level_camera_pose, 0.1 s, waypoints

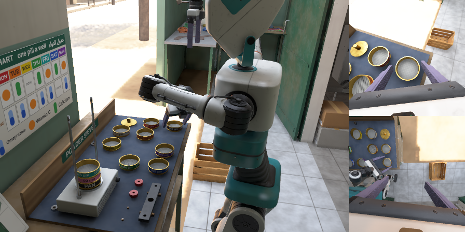R 109 317 1545, 0 100 0, 33 0 94, 128. L 21 691 1369, -20 82 54, 94 0 34, 100. Base. Camera 1596, 1 43 90, 100 -3 0
R527579636500600500533500594128 L505673592480582554594500534100 B500500500

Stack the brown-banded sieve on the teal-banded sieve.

L505674593480582554594500534100
